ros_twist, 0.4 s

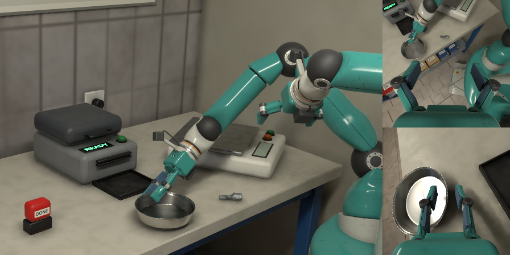R 622 -153 918, 58 54 -61, 43 -84 -33, 37. L 349 36 1200, 15 -72 -68, -99 -16 -4, 96. Camera 597 1328 1621, -4 -94 -33, -100 1 7

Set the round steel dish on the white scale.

right_twist: {linear: {x: 0.006, y: 0.007, z: -0.009}, angular: {x: 0.00, y: 0.00, z: 0.00}}
right_gripper: {position: 0.037}
left_twist: {linear: {x: 0.000, y: 0.000, z: 0.000}, angular: {x: 0.00, y: 0.00, z: 0.00}}
left_gripper: {position: 0.096}
